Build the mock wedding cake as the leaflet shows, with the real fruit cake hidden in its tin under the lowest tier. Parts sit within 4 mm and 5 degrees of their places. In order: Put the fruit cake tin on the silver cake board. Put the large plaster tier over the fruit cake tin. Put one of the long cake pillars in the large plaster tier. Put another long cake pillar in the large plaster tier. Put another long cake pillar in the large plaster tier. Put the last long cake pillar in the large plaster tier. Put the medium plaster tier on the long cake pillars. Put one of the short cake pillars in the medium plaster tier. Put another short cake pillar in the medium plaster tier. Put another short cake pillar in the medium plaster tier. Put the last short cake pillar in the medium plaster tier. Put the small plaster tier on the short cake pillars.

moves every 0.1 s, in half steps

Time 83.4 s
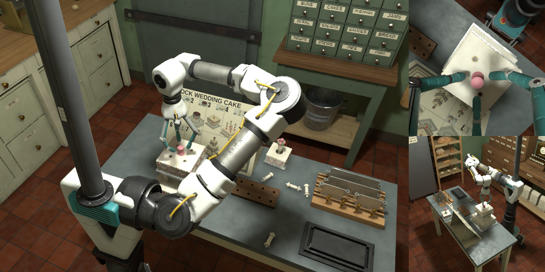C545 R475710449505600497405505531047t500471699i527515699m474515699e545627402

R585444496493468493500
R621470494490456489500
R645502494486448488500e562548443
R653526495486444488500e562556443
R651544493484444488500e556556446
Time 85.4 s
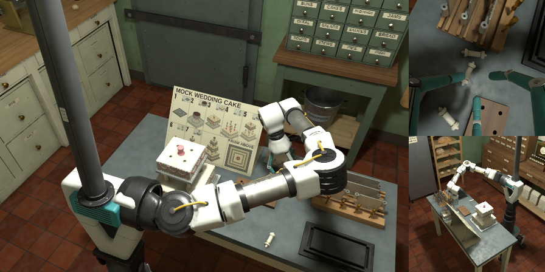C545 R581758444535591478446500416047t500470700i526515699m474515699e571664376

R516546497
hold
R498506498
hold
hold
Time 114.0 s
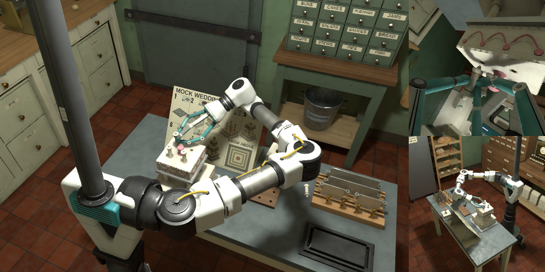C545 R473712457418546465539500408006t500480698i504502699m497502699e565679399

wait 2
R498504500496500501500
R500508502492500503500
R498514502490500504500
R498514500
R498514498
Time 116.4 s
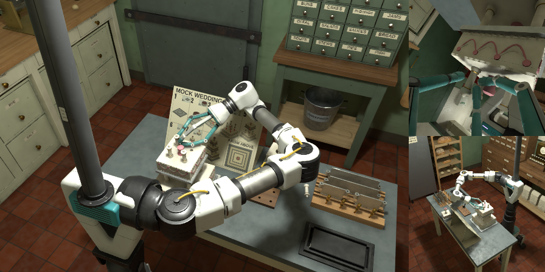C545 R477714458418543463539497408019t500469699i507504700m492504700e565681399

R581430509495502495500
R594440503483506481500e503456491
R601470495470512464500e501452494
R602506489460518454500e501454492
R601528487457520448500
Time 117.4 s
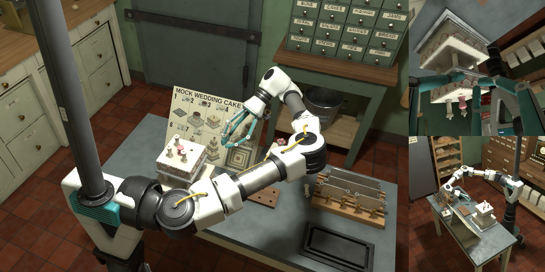C545 R518719455439566456497443418019t500469699i508504700m492504700e566668396

R592544483468532440500e496472501
R592544483468532440500
R593544485470532440500
R593546485472536440500
R595546484476538441500
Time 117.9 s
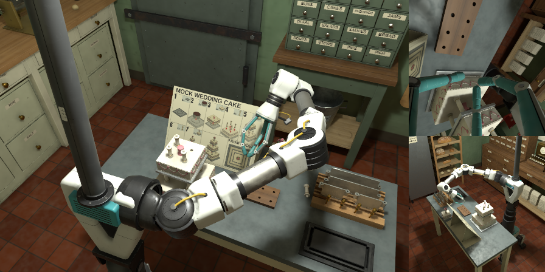C545 R539729452457577453453437438019t500469699i508504700m492504700e565663396

R594546482480540440500
R592544483484540440500
R592546483486540439500
R592546483488542439500e500490500
R593546485488542439500e495490505
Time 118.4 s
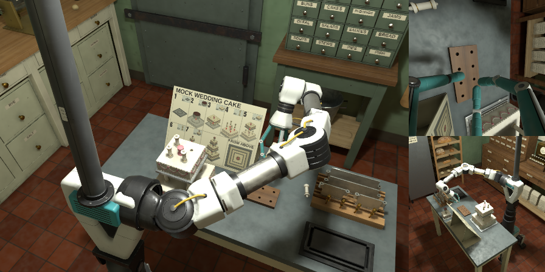C545 R560740448477585453416458464019t500469699i508504700m492504700e565661395

R592546483490542439500e498500502
R592546483494544438500e503512495
R592548483498544439500e507518491
R594546482502546439500e510524486
R590548483504544440500e508524488
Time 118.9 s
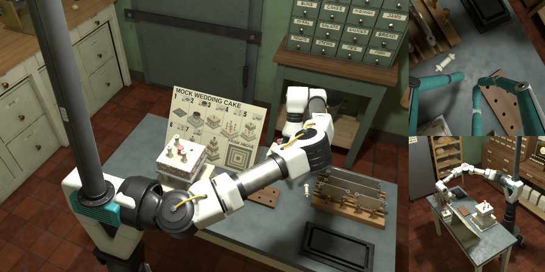C545 R581750445500588453400497495019t500469699i507504700m492504700e566662393

R586556484507542442500e509532494
R579562485506538448500e508542497
R555566489506528463500
R531560493
R512542496502506489500
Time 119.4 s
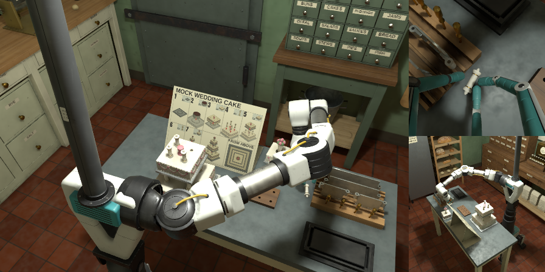C545 R595763443514588454405524517019t500469699i507504700m492504700e567669392

hold
hold
hold
hold
R499510496
R501522496
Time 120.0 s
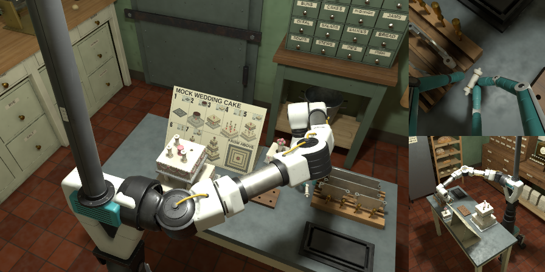C545 R596765443515588454405526517019t500469699i508504700m492504700e567670393

R501536496
R499540496
R498538498e499536508
R496530499e501536504
R498518498
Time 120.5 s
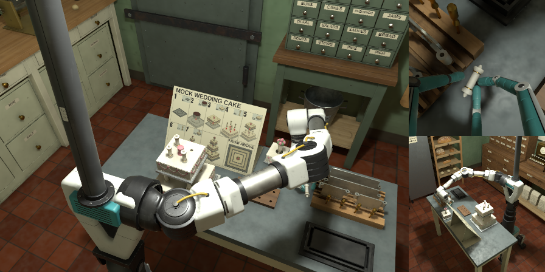C545 R596773442515588454405525517019t500469699i507504700m492504700e567675394

hold
hold
Rm498502501
Rm496503502
Rm495504503
Rt500504501i495497500m503498501
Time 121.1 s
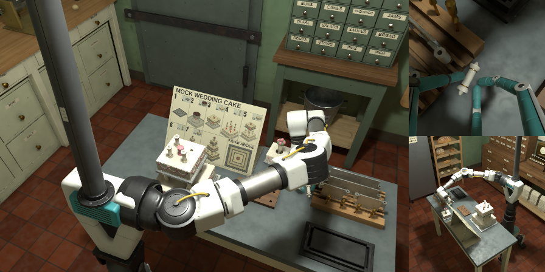C545 R596774442515588454405526517018t500469699i507504700m494504699e568676393

hold
Rt500505500m504498500
Rt500506500
Rt500506500
Rt500505500i496499499
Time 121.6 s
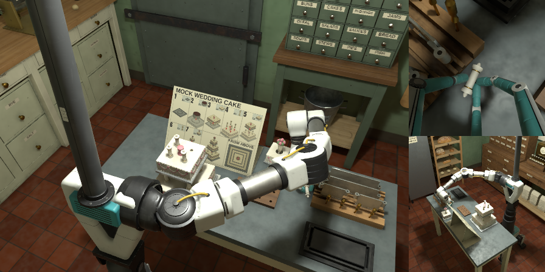C545 R596774442515588454405526517010t500477700i506502701m496502700e568676393

Rt500505498i490495496m508496497
Rt500511496i482491492m516492493
R496494499t500516494i476488488m522488489
R496476499t500510497i483492492m516492493
R490450500502500502500
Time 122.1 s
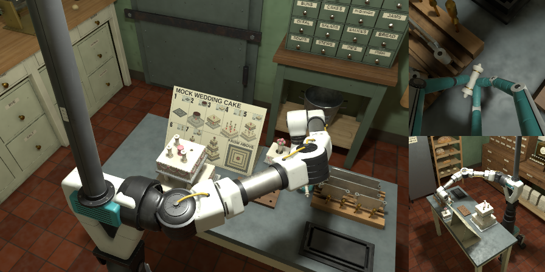C545 R596773442515588454405526517007t500479698i504501700m496501700e568676393

R467418499511492506500
R439398498521482515500
R406394497532470523500
R382402497540460532500t500511497i481491491m518490491
R368412498546456535500t500512496i479490490m520489490
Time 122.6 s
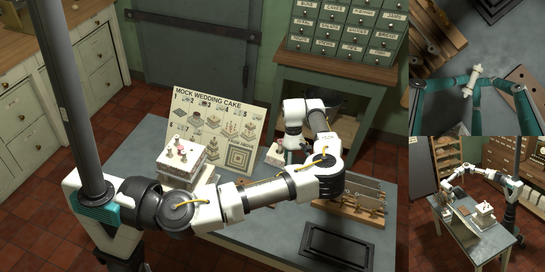C545 R581755444509596474401511504007t500479699i504501700m496501700e572668377

R362418499547454537500t500514496i477488489m522488489
R362418499549454539500e511510383
R362420499549454539500
R362420499549454539500
R362422501549452539500
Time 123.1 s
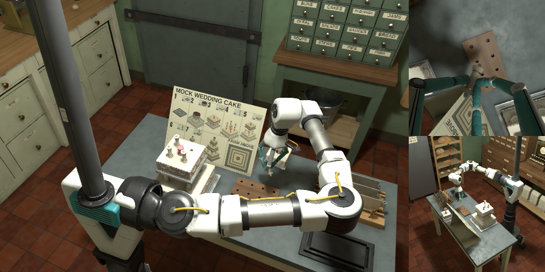C545 R552739446488599508405490471006t500479698i504501700m496501700e574670354

R365424502549452540500
R365424502549452540500
R365426504549454540500
R365426504549454539500
R365428506549454539500
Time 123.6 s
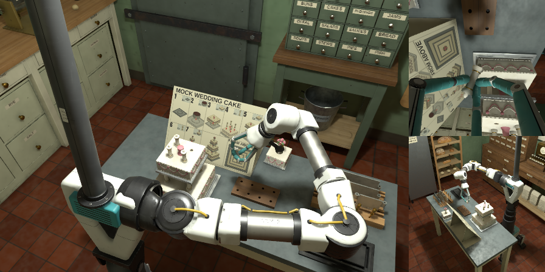C545 R522724448456585531424483437006t500479698i504501700m496501700e573676341

R365428506549452539500
R366428508549452540500
R366432510549454540500
R372444511549456539500
R382464509544460535500e505508517
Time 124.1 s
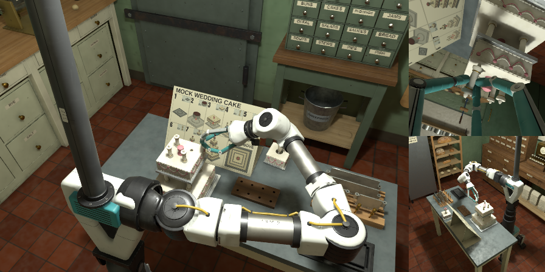C545 R494709450426557535453493412006t500479698i504501700m496501700e573678340

R414498506533472525500e503508516
R448526505519484515500e502508510
R476530500t500511497i481490491m519490491e500508500
R491520497t500509498i484492493m516492493
R496506499502500502500
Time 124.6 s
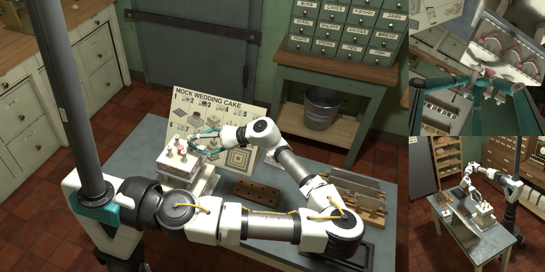C545 R485711451418547533462499407007t500479699i504501700m496501700e573679343

Ri483492492
hold
R498498498
R497500496498500500500
R499504494496498503500
R499508494494498503500
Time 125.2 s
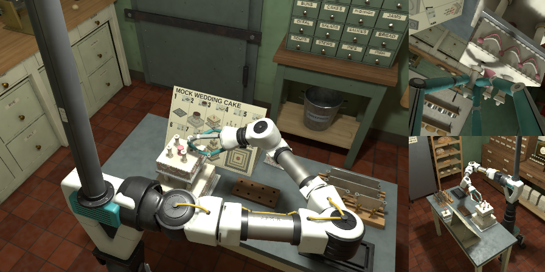C545 R485712451418546533462499407007t500479699i504501700m496501700e573679342

R499510494
R497512496
R497512496
R498512498
hold
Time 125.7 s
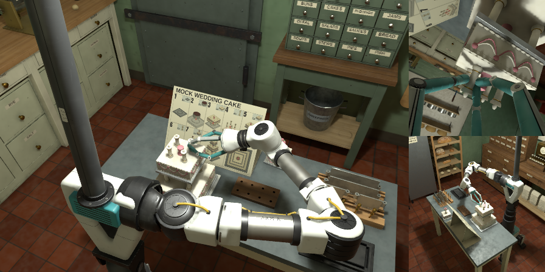C545 R485715450417546532463497407007t500479699i504501700m496501700e573680342

hold
R496500499
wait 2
Rt500512496i481491491m519490491
Rt500494500i504504500m497503500
hold
Rt500493500m497503500
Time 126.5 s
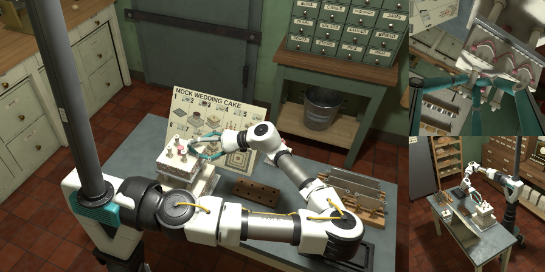C545 R485715450417546532463497407013t500475699i506503700m494503700e573680342

Rt500492500
Rt500495501
Rt500498501
hold
Rt500501500
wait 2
R510488484t500508500i512507500m487507500
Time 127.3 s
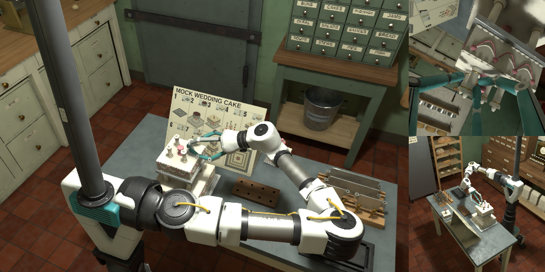C545 R485715450417546532463497407020t500469699i508504700m493504700e573680342

R523476468t500503500i517510500m483510500
R540448451500500498500t500496500i519511500m481511500
R556424448497500496500
R581422476493500485500
R604438513487500472500
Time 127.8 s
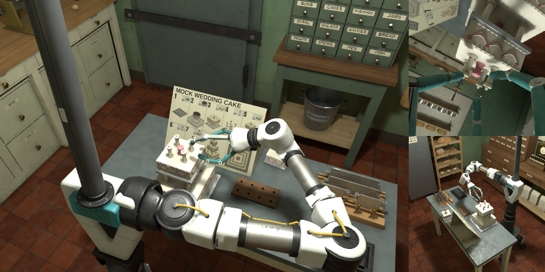C545 R494706443418548532462497407053t500467699i529516700m472516700e571680333

R619466547481500461500
R625488569478502455500e518456594
R624508575478502453500e515450603
R622522577480502451500
R620534575480504451500
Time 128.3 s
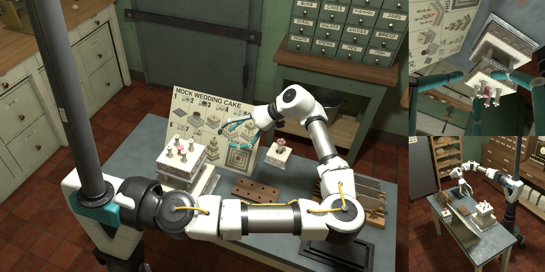C545 R520705454436573524461495408054t500467699i529517700m471516700e574672350

R620542575480504451500
R618548574480504453500
R616552574482504452500e486462598
R616558574482504452500e484464598
R615558572482504452500e478464599
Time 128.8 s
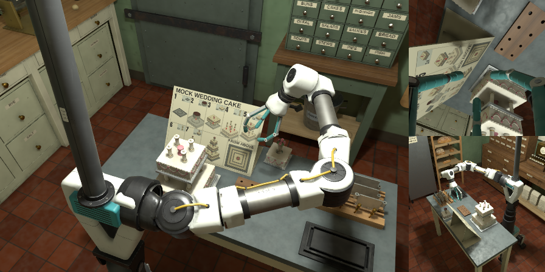C545 R547716469463592513457496410054t500467699i529517700m471516700e572664370

R615560572482504450500
R613562572484504452500
R605568568484502454500
R591572558487502460500
R563572540491502471500
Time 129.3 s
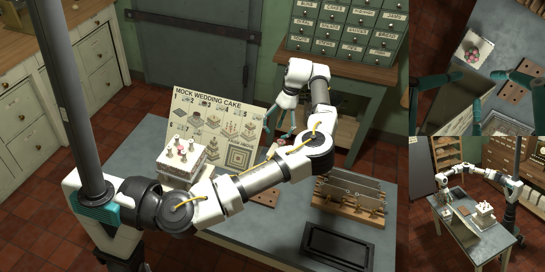C545 R572730482492600502454498411054t500467699i529517700m471516700e566660391

R536564522495500481500
R515544508498500490500
hold
hold
hold
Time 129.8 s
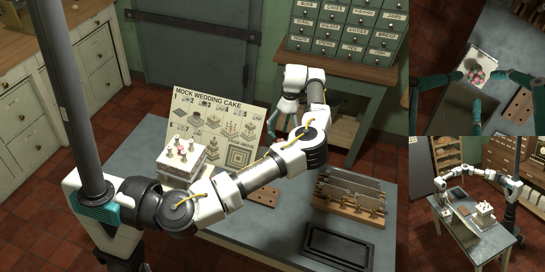C545 R577739485500600499454499411054t500467699i529517700m471516700e565662396

hold
R498514500502500500500
R500528500
R500546500
R500554500
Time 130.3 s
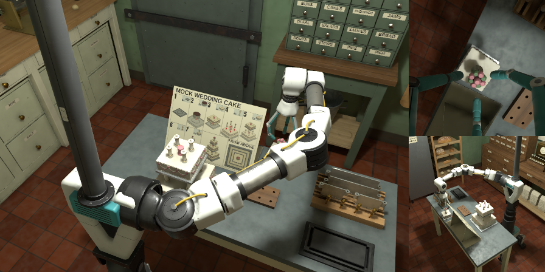C545 R578743485500600500454500411054t500467699i529517700m471516700e565664396

R498558500
R498558498
R498552498
R496542499
R496526499
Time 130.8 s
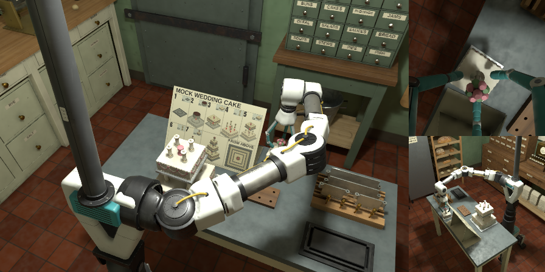C545 R578754485500600500454500411054t500467699i529517700m471516700e566669397

hold
hold
hold
hold
Rt500505500i495497500m505497500
hold
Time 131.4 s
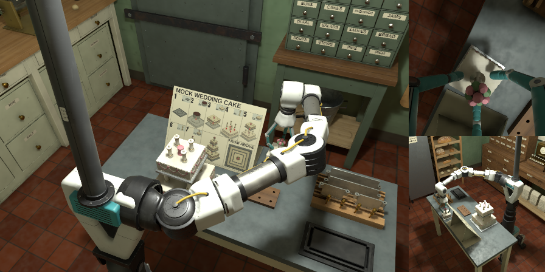C545 R578756485500600500454500411048t500469699i527515700m474515700e566670397

Rt500505500i495497500m505497500
Rt500505500i495497500m505497500
Rt500505500i495497500m505497500
Rt500505500i495497500m505497500
Rt500505500i495497500m505497500
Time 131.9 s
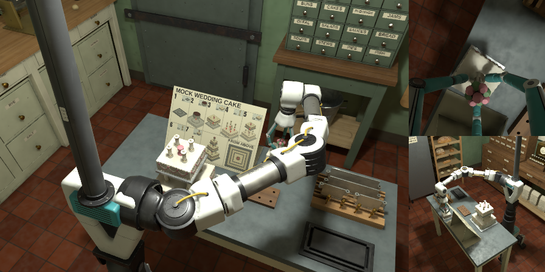C545 R578756485500600500454500411031t500477699i519511700m481511700e566670397

Rt500505500i495497500m505497500
Rt500505500i495497500m505497500
Rt500505500i495497500m505497500
Rt500505500i495497500m505497500
Rt500505500i498499499m505497500
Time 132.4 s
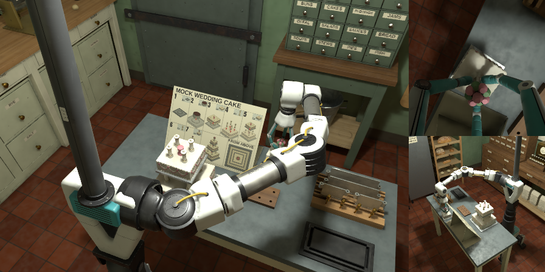C545 R578756485500600500454500411016t500485699i513507701m488507700e566670397

Rt500505500m501500499
Rt500501500i496498499m504498499
Rt500504498i490494497m509495497
Rt500508496i485491494m514492494
Rt500511496i483491493m516491493
Rm516492494
Rm515493494
Ri484492494
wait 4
R498494498
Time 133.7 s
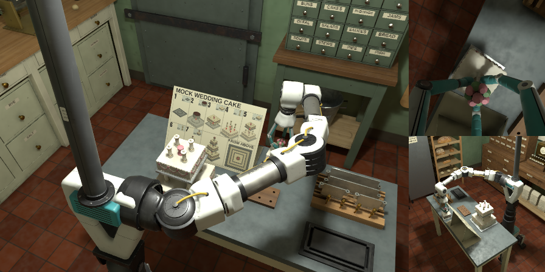C545 R578756485500600500454500411013t500488699i512506700m489505700e566670397

hold
hold
R497476496
R495456493i484492494m516494494
R486432476e506472477
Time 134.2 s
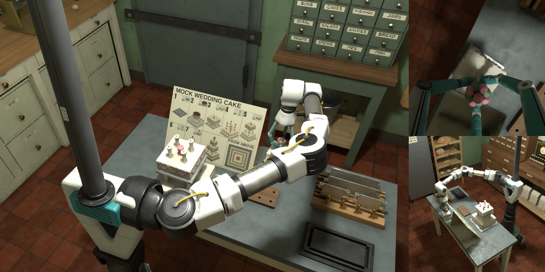C545 R577753485500600500454500411013t500488699i512506700m489506700e566669396

R476418455e513464453
R466414429e520464428
R456416408500498500500e525470409
R452420396e522478403
R447424391e520486401
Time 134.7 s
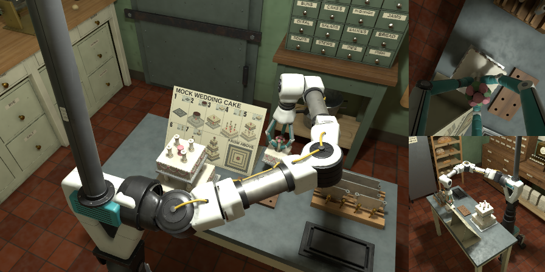C545 R571737469501600501454501411013t500488699i512506700m489506700e570662381

R444422394498498500500e516490402
R439420399e512494411
R431414412498496502500e506492428
R423408426
R415404439t500509497i483493494
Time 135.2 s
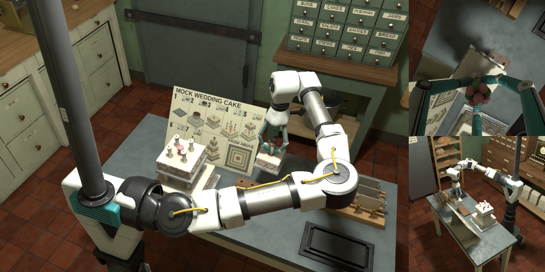C545 R558720451500600501456501410013t500488699i512506700m489506700e572659363

R410402446498498500500
R407402451498498500500
R407402451498496500500
R403404455e489462498
R400406458498496500500
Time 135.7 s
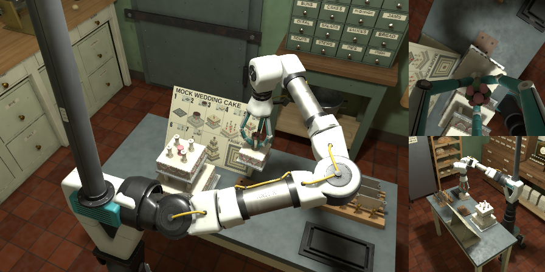C545 R539701441500600501457501410013t500488699i512507700m489506700e571654361

R393412465
R388416470
R384420475498498500500
R383422477498496500500
R378428484e468438540
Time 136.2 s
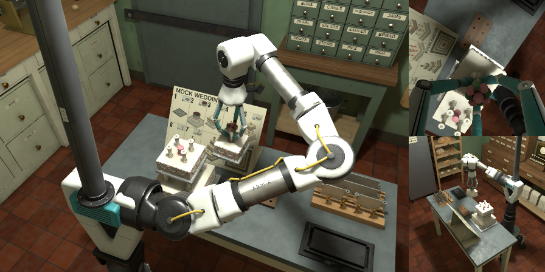C545 R517685436501600501459501409013t500488699i512507700m489506700e566642367

R374438497500496502500e461434547
R373454517e453434560
R372472535e448440576
R373486552498498502500e441446587
R374494557
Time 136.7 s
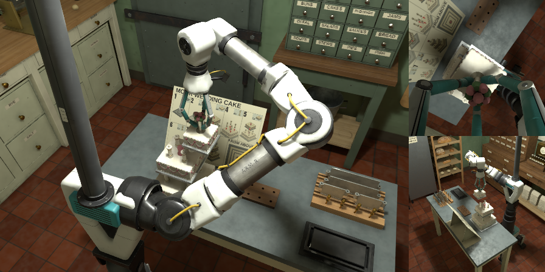C545 R491678441501600500461500408013t500488699i512507700m489506700e555628381

R384504556500496500500
R397514550
R427528534
R457534519
R481528505
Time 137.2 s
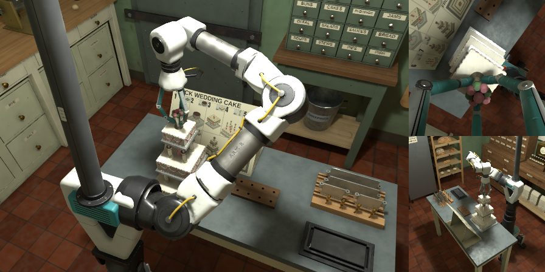C545 R475683450501600500462500407013t500488699i512507700m489506700e545622397

hold
R498504498500500502500
R498498498
hold
Rm517494494
